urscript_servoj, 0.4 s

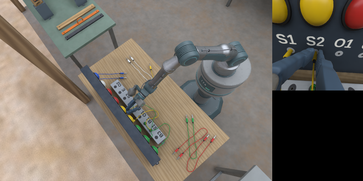R joints 21 55 96 -30 -43 -152, 790 -205 149, 93 1 -38, -8 -98 -21, 11. Torso joints 232. Base. Camera 836 158 1382, -15 -33 -93, -78 61 -9
servoj([0.3715, 0.9686, 1.6828, -0.5298, -0.7437, -2.6586])
rq_move(224)
set_torso([0.232])
set_base([0.000, 0.000, 0.0000])

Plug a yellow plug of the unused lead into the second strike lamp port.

servoj([0.3624, 0.9885, 1.6412, -0.5166, -0.7308, -2.6577])
rq_move(254)
set_base([0.000, 0.000, -0.0002])
